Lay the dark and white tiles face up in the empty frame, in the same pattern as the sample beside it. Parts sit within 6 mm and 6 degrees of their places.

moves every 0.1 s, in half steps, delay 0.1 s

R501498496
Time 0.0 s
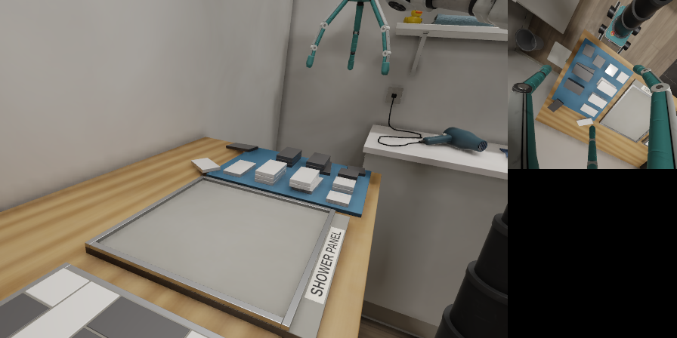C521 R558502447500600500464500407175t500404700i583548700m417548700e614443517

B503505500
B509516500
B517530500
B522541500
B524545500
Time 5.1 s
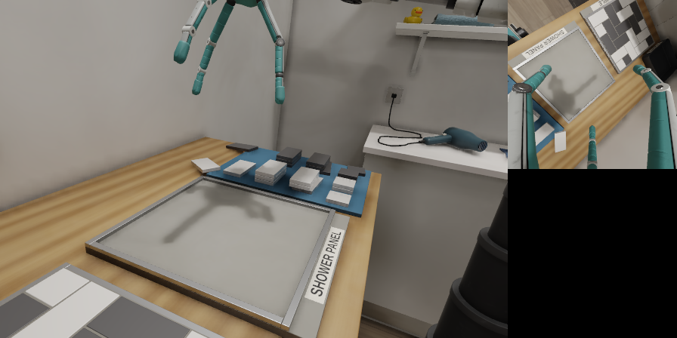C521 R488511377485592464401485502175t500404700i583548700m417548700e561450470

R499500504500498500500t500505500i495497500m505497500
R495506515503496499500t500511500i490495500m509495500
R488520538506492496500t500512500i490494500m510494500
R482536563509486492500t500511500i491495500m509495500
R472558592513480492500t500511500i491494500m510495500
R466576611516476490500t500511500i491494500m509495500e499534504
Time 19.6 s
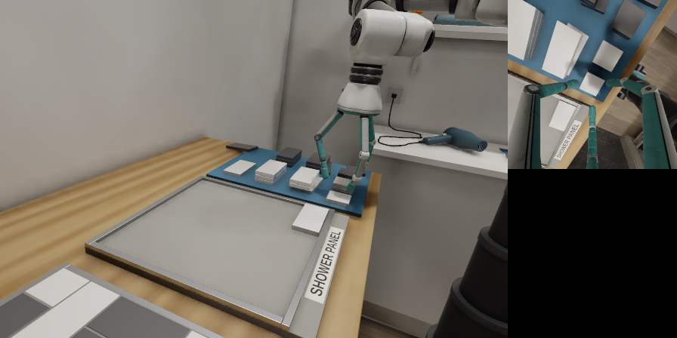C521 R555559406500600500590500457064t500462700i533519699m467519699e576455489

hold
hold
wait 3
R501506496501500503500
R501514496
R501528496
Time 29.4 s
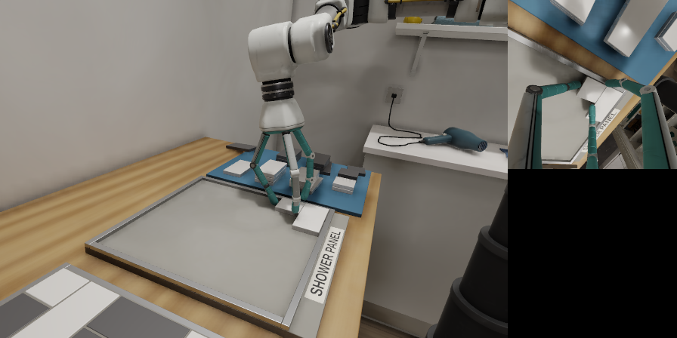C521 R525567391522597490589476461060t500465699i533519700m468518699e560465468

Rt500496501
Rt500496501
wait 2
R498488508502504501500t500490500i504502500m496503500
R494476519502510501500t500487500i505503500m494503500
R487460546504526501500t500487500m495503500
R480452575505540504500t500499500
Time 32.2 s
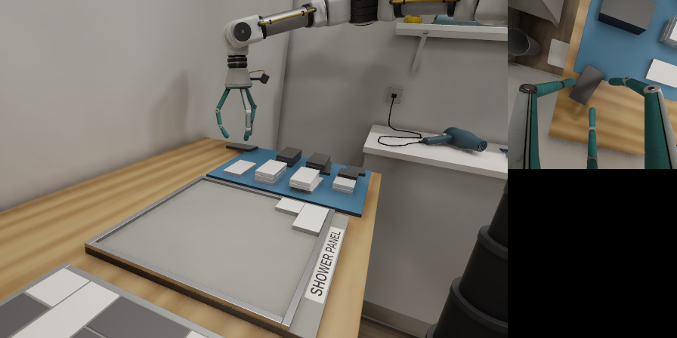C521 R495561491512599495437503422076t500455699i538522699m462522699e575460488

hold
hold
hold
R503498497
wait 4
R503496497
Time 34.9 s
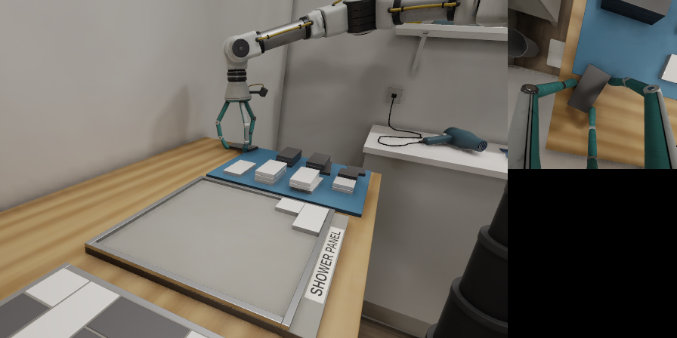C521 R496571491512599495437503423070t500460699i537521699m465521700e574466487

Ri496498500m503498500
Rm503498500
Rt500505499i492495499m507495499
Ri493495499
Rt500507499i493495499
Rm504495499
Ri496495499
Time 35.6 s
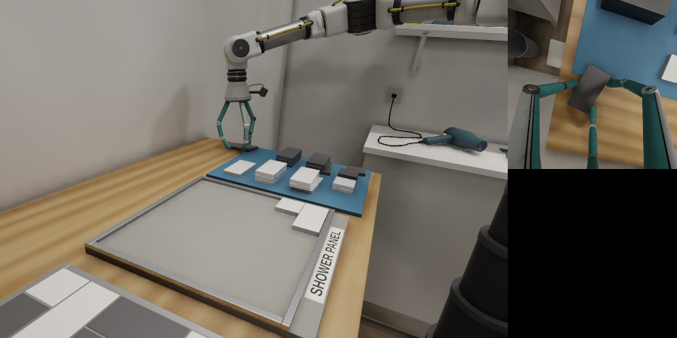C521 R496571491512599495437503423062t500461699i532520699m469519699e574466487

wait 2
R506484496501496503500m503494499
R511468493501492503500
R522448490504482508500i498495500m502494499e535458536
R534432486505472512500e552446553
R542432482505466516500e569444560
R546440481503464516500e574454557
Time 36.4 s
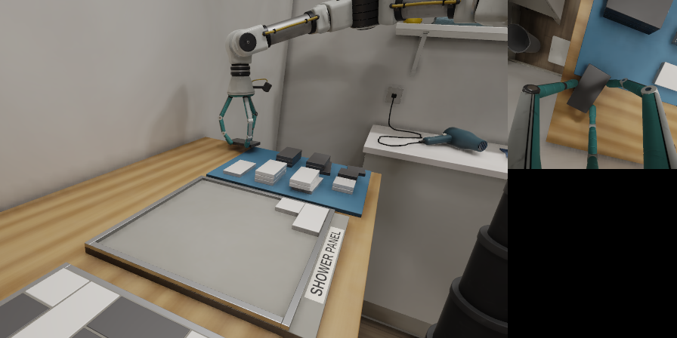C521 R498564490508600498445502417063t500461699i532519699m469519699e582458494

R537456483502470513500e558466542
R528472486501478509500e541480528
R516484490
R509490492501494503500
hold
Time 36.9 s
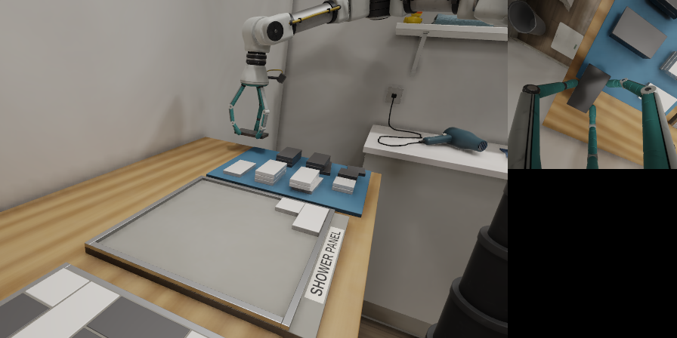C521 R504557488500600500459500409063t500461699i532519699m469519699e590453500

hold
hold
R501496498i499494499
hold
B499505500
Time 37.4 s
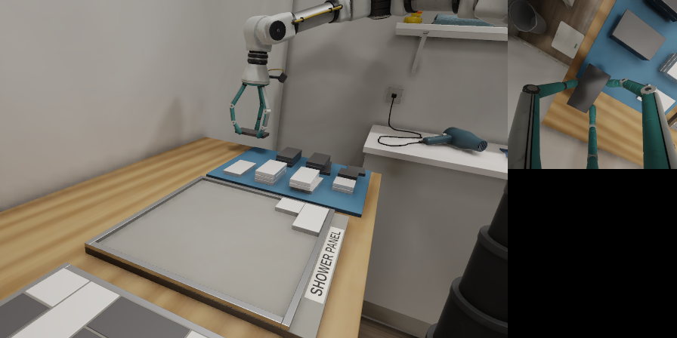C521 R504557488500600500459500409063t500461699i533519699m469519699e590453500

B498514500
B497526500
B495536500
B494546500
B493553500
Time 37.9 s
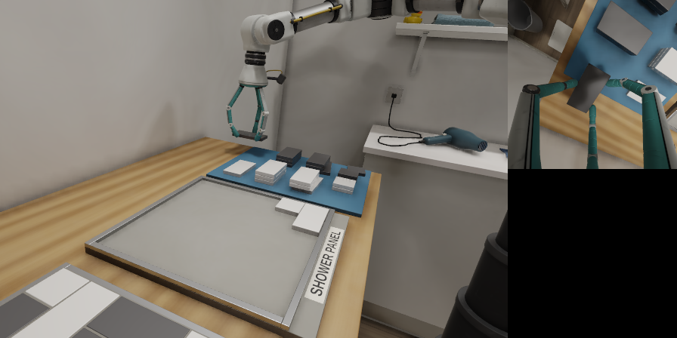C521 R501557474500600500459500409063t500461699i533519699m469519699e586453485

B492559500
B491563500
B490566500
B490568500
B490569500
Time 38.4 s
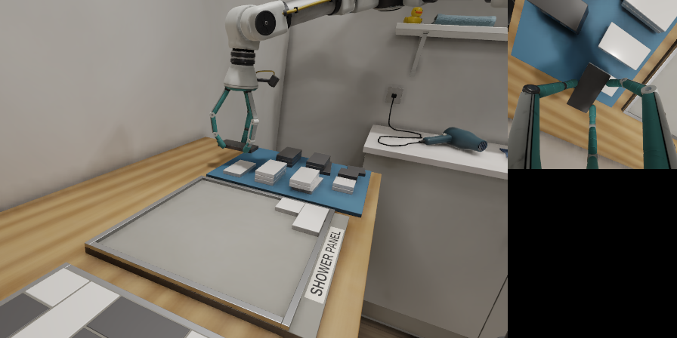C521 R493557441500600500459500409063t500461699i533519699m469519699e579453453

B491568500
B491565500
B491560500
B492554500
B494546500
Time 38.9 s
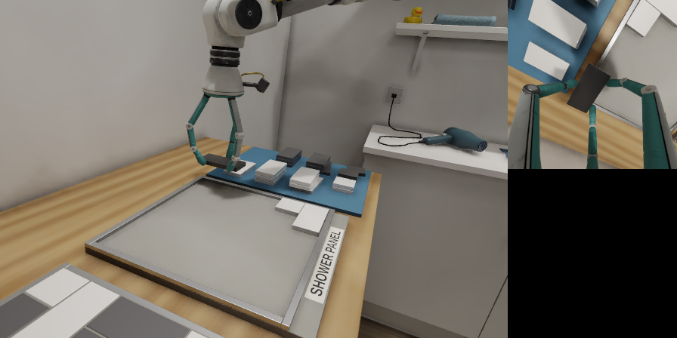C521 R485557408500600500459501409063t500461699i533519699m469519699e572453421

B495538499
B496528500
B497518500
hold
hold
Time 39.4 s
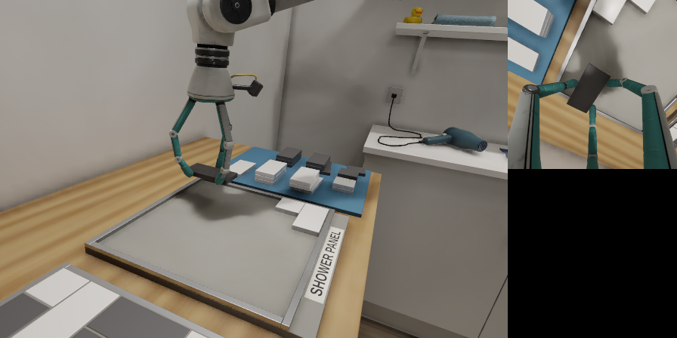C521 R482557395500600501459501409063t500461699i533519699m469519699e569453408

hold
hold
hold
hold
hold
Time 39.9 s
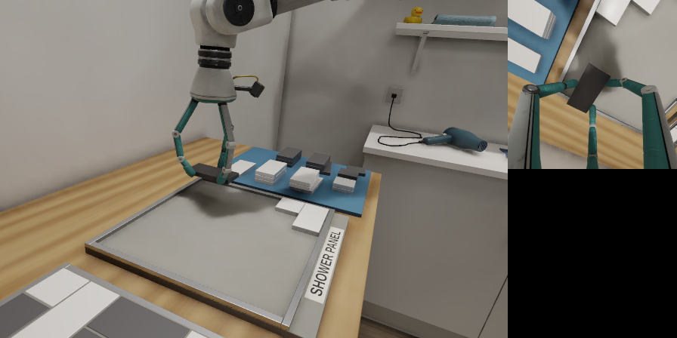C521 R483557397500600500459500409063t500461699i533519699m469519699e569453408

hold
hold
hold
hold
R513494498503500499500i498495500m501495500
R530494497507500498500
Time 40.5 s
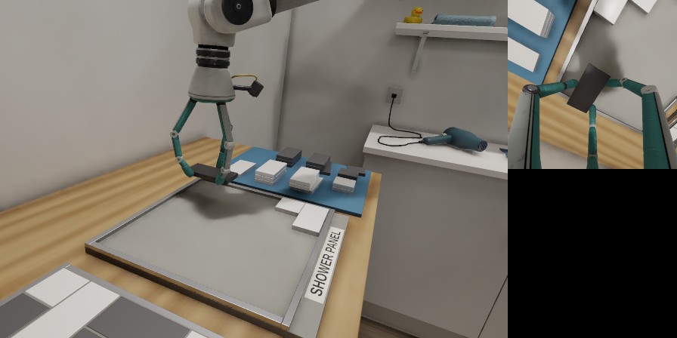C521 R483557396500600500459500409063t500461699i533519699m469519699e569453408

R563502495514500494500
R592514494522500490500
R609526493525500489500e541492524
R607532494525500489500e534496519
R585528496520500492500e525500514
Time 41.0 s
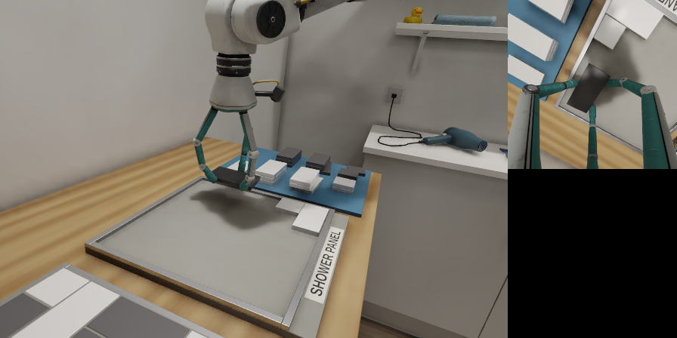C521 R498560396505599513460514410063t500461699i533519700m469519700e576451412

R561520494514500494500e516504509
Re507504504
R516504495505500497500
hold
R503498497
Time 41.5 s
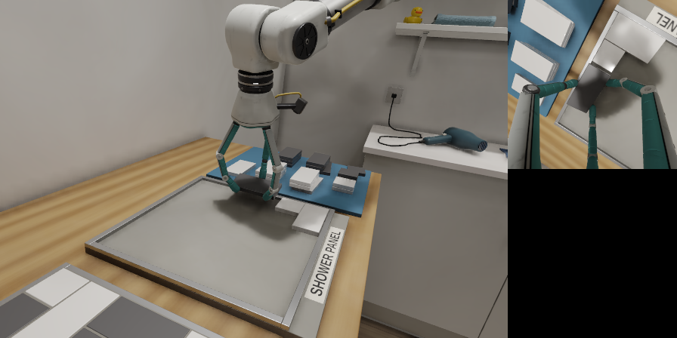C521 R506563396508598519460521411063t500461699i533519700m469519700e577451413

hold
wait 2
R503504497
R503512497500498500500
R503518497
R503520497
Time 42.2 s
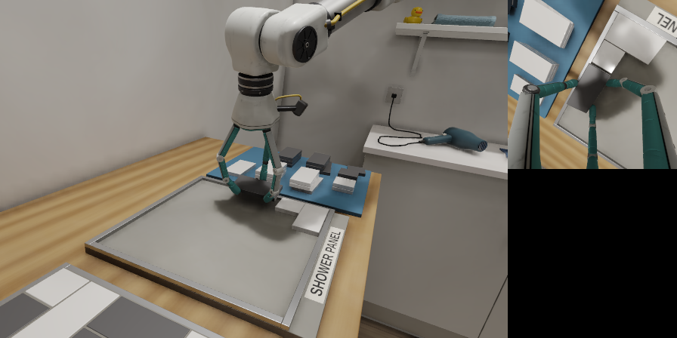C521 R507565396508598519461521410063t500461699i533519700m469519700e577452413

R504518495
R506514496
R506508496
R506506496t500506499i498496499m501496499
Rt500502500i499499500m500499500
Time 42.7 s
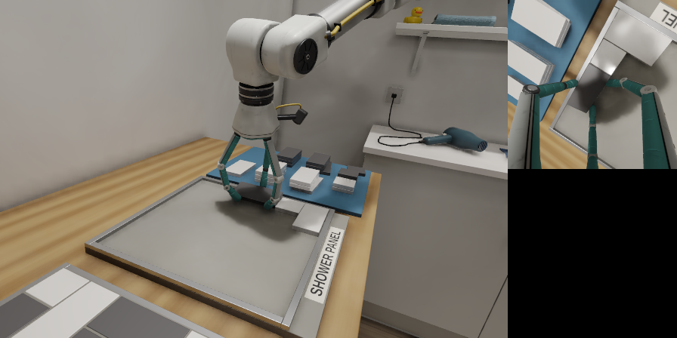C521 R507568396508598519461521410063t500461699i533519700m469519700e577454413

Rt500499500i501500500m499500500
Rt500499500i502501500m499501500
Rt500499500i503501500m498501500
Rt500498500i504502500m497502500
Rt500497500i505503500m495503500
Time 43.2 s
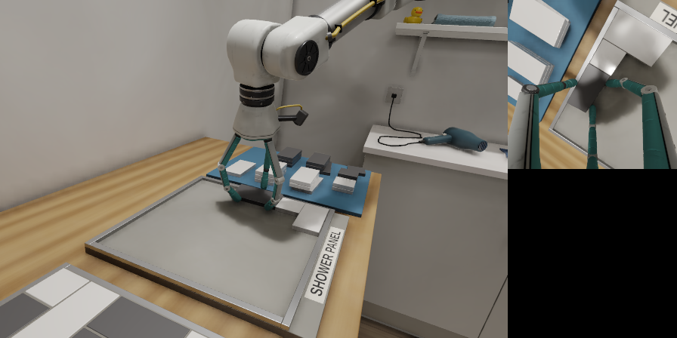C521 R507568396508598519461521410065t500458700i533519699m468519699e577454413

Rt500498500i506503501
Ri506503501m495503501
hold
Ri506503501m496502501
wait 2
R501488498i500501500m499500500
R504474499t500505499i494497499m506496499
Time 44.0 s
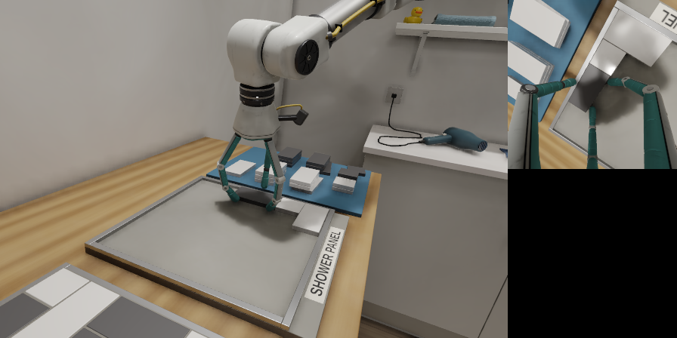C521 R507568396508598519461521410073t500456700i537521700m464521700e577454413

R514456509499500502500t500506499i491495499m508495499
R531446521497500501500t500506499m508495499e551472523
R561448540495500503500t500500501i502501501m497502501e590488540
R589456562492500504500e630510552
R614470583491502503500e661522556
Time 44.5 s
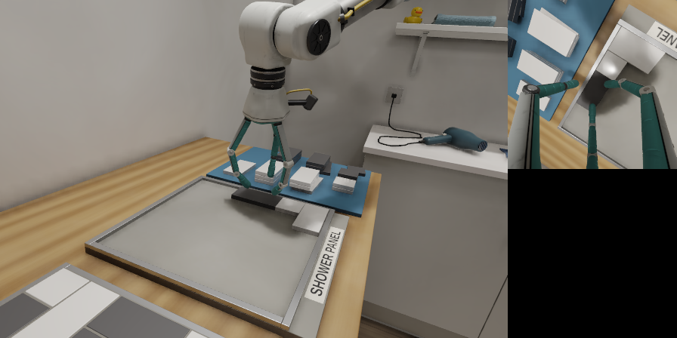C521 R514560401507598517461518410063t500461700i532519700m468519700e589451418

R631482597488502505500i502501500m498501500
R641490602488502505500
R643494603488500505500
R646496602488500505500
R644498601488500505500
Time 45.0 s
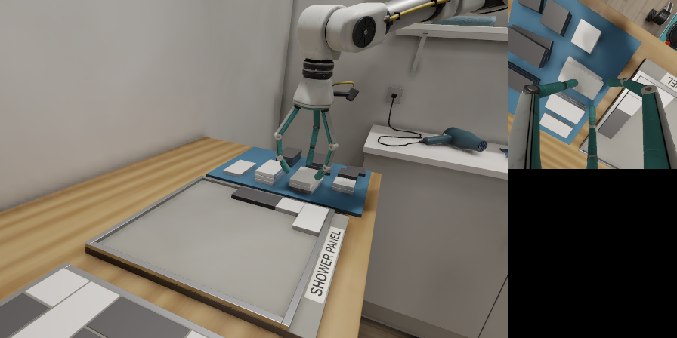C521 R540558420504600509460509409066t500460700i534520700m466520700e624457425

R640500600488502505500
R632502593490502505500e648540472
R615502581491502503500e621536472
R592502565e593530471
R566500544496500501500e562522478
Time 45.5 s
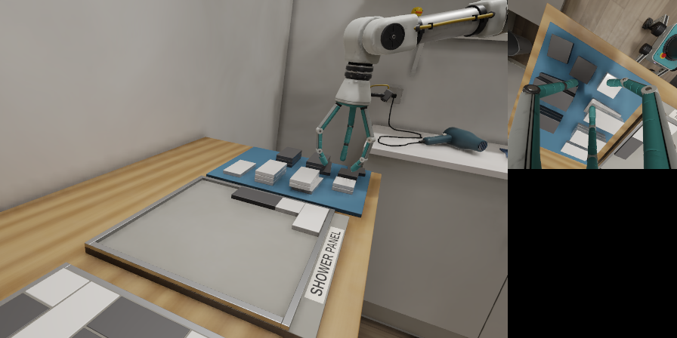C521 R564558437500600501459501409066t500460700i534520700m466520700e652464420

R544500527
R523498514
R511498506500500500500
hold
hold
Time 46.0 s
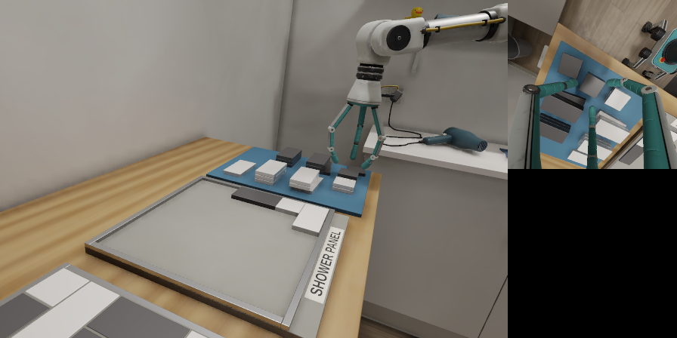C521 R570559441500600500459500409066t500460700i534520700m466520700e657465418

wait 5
R499496496
hold
hold
R500510494
R500524494
R500538494
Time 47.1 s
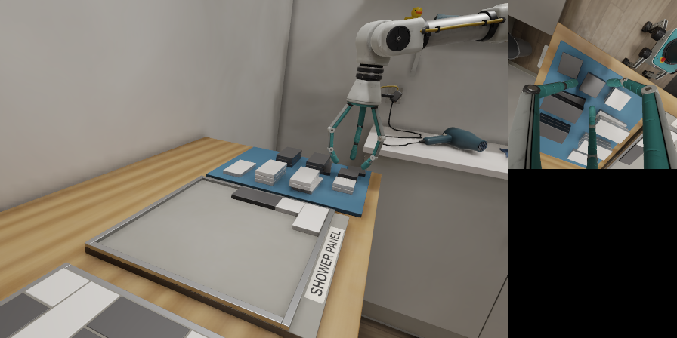C521 R569560440500600500459500409066t500460700i534520700m466520700e656465418

R501544496
R501536496500500500500
R501526496
R501514498
hold
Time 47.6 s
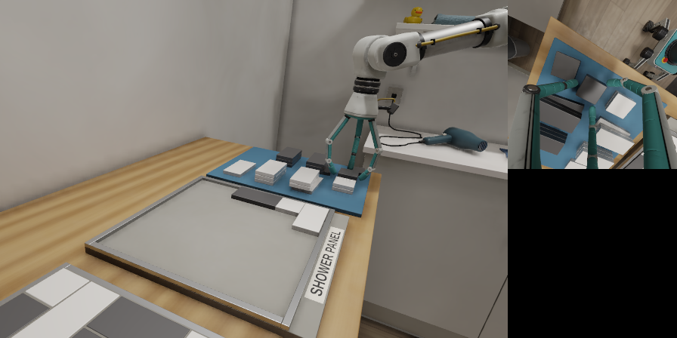C521 R569567440500600500459500409066t500460700i534520700m466520700e654465419

hold
R501498496t500503500i497498500m503498500
Rt500505500i495497500m505497500
Rt500505500
Rt500506500i495497500m505497500
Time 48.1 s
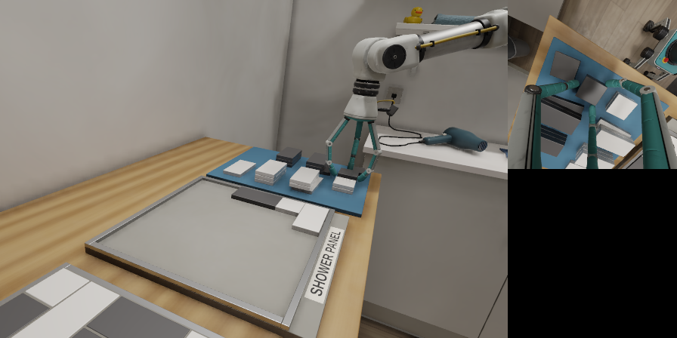C521 R569567440500600500459500409057t500465700i531517700m470517700e654465419

Rt500503499i496498499m504498499
Rt500505498i493496498m507496498
Ri493496498m507496498
Rt500504499
hold
hold
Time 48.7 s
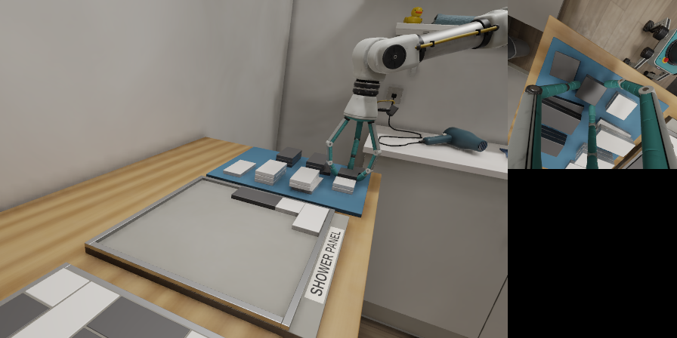C521 R569567440500600500459500409054t500467699i529516699m471516699e654465419

R492484491500504500500
R483470482500508500500
R457456463497518501500
R432450444495526503500
R401452422495538503500
R381460407494546504500
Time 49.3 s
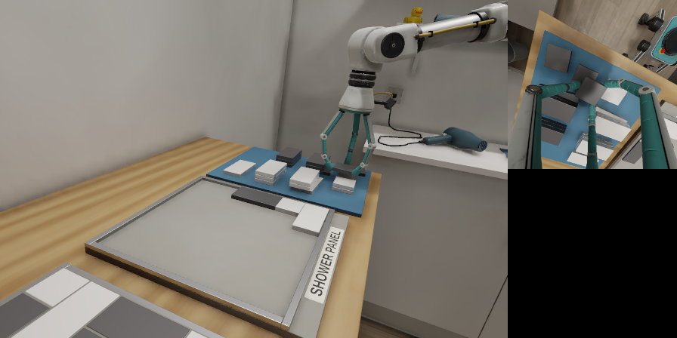C521 R560561434499600498448498415054t500467699i529516699m471516699e648463421

R368472394494552504500
R363484391492556506500
R362492388491556508500
R362494388493556508500
R362496388495556509500e367484497
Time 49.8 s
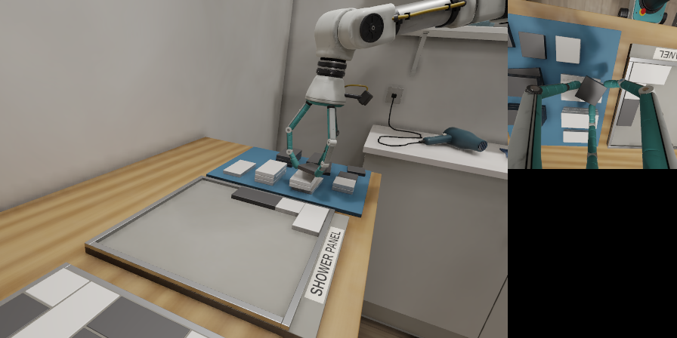C521 R534558414495600495422493438054t500467699i529516699m471516699e625458424

R362496388495558509500e366484491
R362498386495558509500e367484482
R363498384495558509500
R362498386497556510500
R362494386497556510500
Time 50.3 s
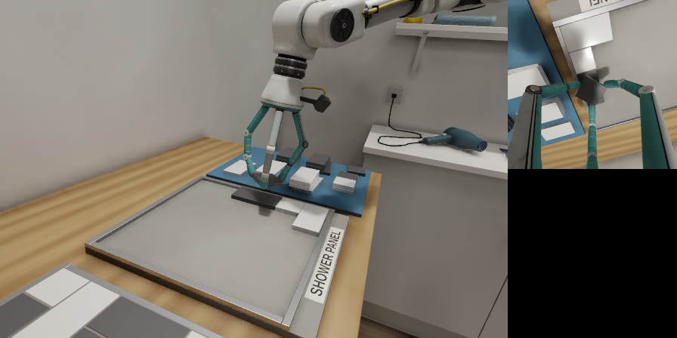C521 R506558393488599496405487472054t500467699i529516699m471516699e598456421

R362496386499556510500
R363496384498556512500
R361500384500556513500e360510426
R363502384501556511500
R366508388501556511500i493498499m507498499
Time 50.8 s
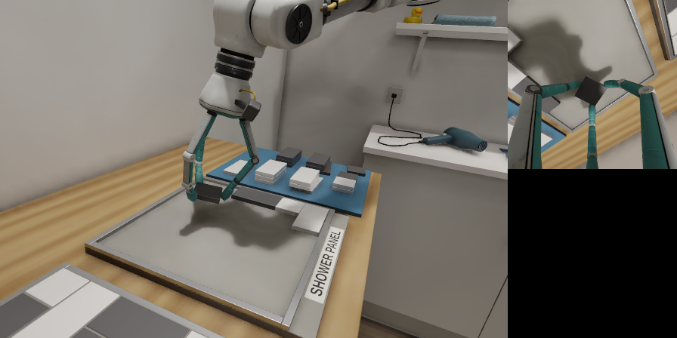C521 R478558373481598502402481508054t500467699i529516699m471516699e570457409

R374514394501552509500
R393518409501544509500
R413516424501536509500e418522417
R439512447502526507500e442516437
R461506464501518504500e467514460
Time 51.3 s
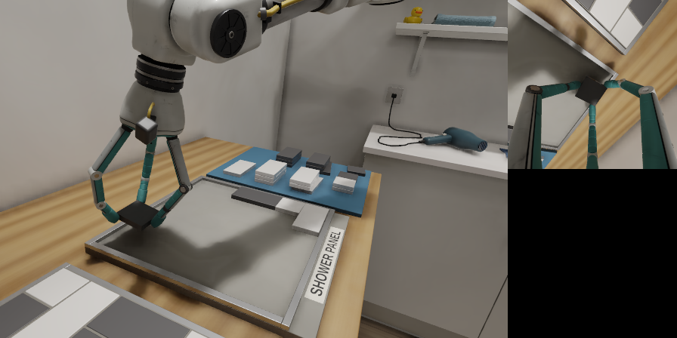C521 R457561357479597509409477536054t500467699i529517699m471517699e550461392

R481504481e480510477
Re492510491
hold
hold
hold
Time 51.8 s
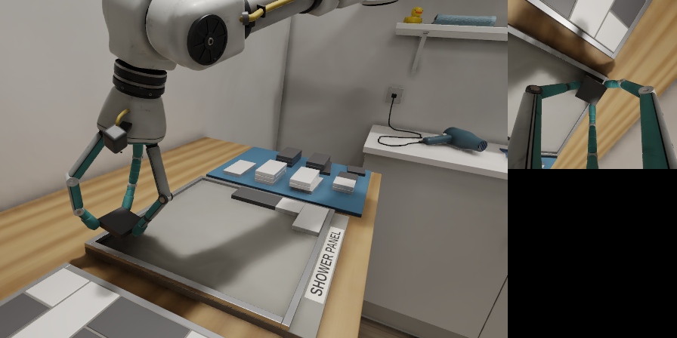C521 R454562355478597510411476539054t500467699i529517699m471517699e548463389

R501496496
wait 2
R501504496
R501512496501498503500
R501520496
R501522496
R501520496
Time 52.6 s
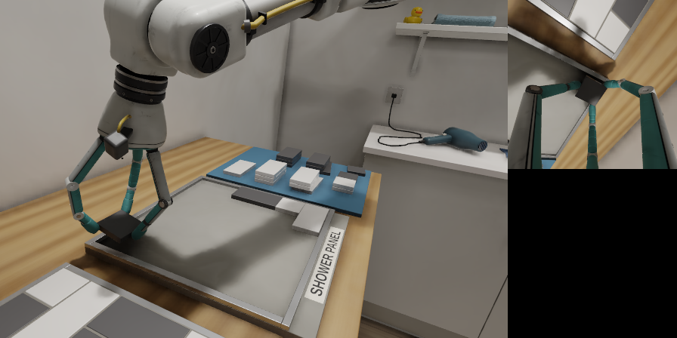C521 R454564354477597510411475539054t500467699i529517699m471517699e548464389

R500516494
R500510494
R500506494t500502500i494497499m506498499
Rt500501500i498499500m502499500
Rt500499500i501500500m499500500
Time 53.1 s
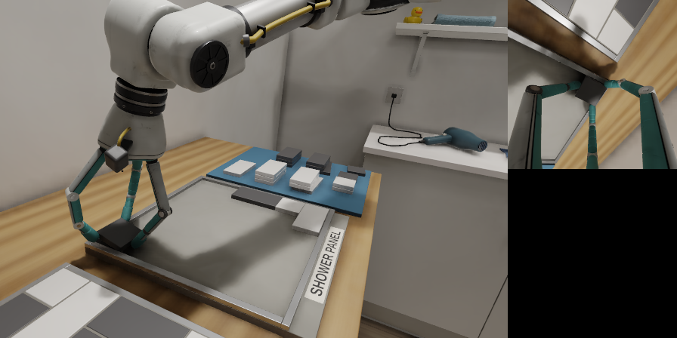C521 R454567354477597510411475538055t500467699i529517700m471517700e547466388

Rt500499500i501501500m499501500
Rt500498500i502501500m498501500
Rt500497500i502502500m498501500
Rt500497500m498501500
Rt500497500
Rt500497500
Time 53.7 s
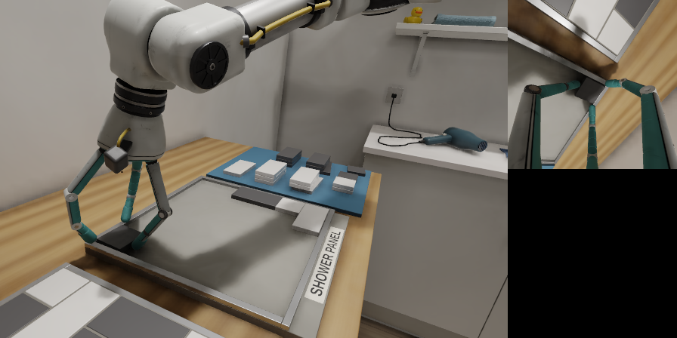C521 R454567354477597510411475538062t500463699i532519700m468519700e547466388

Ri501500500
hold
Rt500498500
hold
Rt500498500
hold
Rt500498501
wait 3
R506486506501500498500t500492501i505503500m495503500
R515474518t500489501i506503500m494504500
R533458542499500496500t500488501m495503500e530468537
R551448569497500495500t500498500
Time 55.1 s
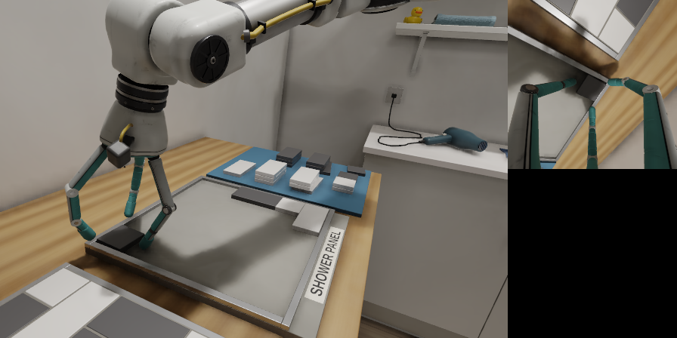C521 R456565356478597510411476538077t500453700i538522700m462522700e549464390

R573450599496500492500t500503500
R590462619495500490500e589470588
R600474633495500488500e600478587
R603486638495502488500e603482579
R604490641495502488500e603488571
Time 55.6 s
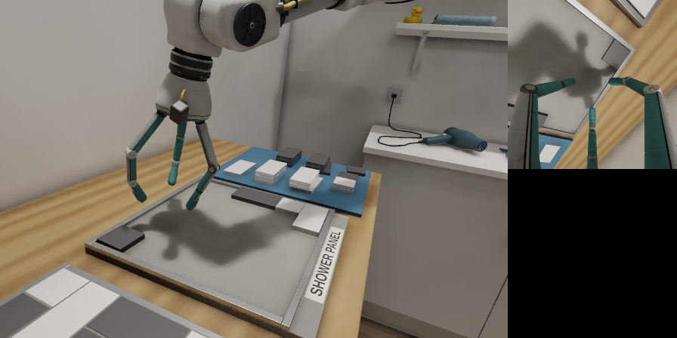C521 R472558378484598507410482539076t500455700i538522700m462522700e566458406

R604496641495502488500e603496565
R604496641495500488500e605500559
R604496641495500488500
R606496641496500486500
R605498639496502486500
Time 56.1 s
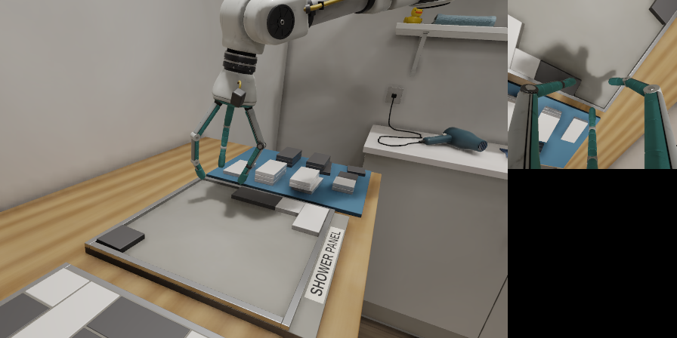C521 R493558406491600503409490540076t500455700i538522700m462522700e586457417

R601500636495502488500
R594500627495502488500
R582502610
R569500587498500493500
R549500562500500494500
